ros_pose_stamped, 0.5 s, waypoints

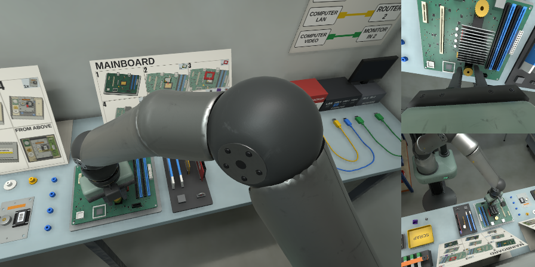R 440 372 51, 0 1 -100, 27 -96 0, 28. Base. Camera 135 258 668, 60 -20 -78, -24 -97 6
pose: {position: {x: 0.4399, y: 0.3717, z: 0.0510}, orientation: {x: -0.990, y: -0.138, z: -0.002, w: 0.003}}
gripper: {position: 0.0278}
base: {forward: 0.0000, left: 0.0000, turn_left: 0.000}

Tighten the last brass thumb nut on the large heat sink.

pose: {position: {x: 0.4396, y: 0.3715, z: 0.0506}, orientation: {x: -0.789, y: -0.615, z: -0.003, w: 0.000}}
base: {forward: -0.0004, left: 0.0000, turn_left: 0.000}
